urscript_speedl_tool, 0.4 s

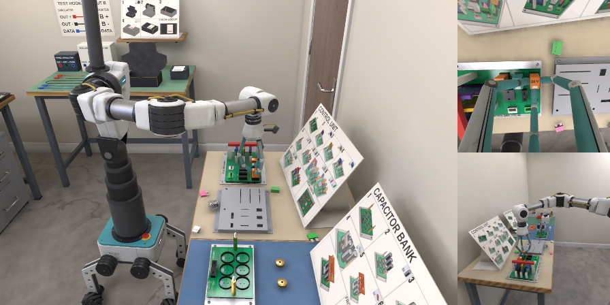R 87 745 1127, 4 100 -4, -55 -2 -83, 16, tips 0 -13 197, 15 10 198, -10 7 197. Base. Camera 799, -1 51 86, 100 2 0

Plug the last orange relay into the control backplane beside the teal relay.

speedl(in_tool([-0.001, -0.001, 0.005, -0.01, -0.01, 0.00]), a=5)
rq_move(190)
set_thumb([-0.003, 0.003, -0.003])
set_index([0.001, 0.006, 0.003])
set_middle([0.004, -0.001, -0.004])
set_base([0.000, 0.000, 0.000])
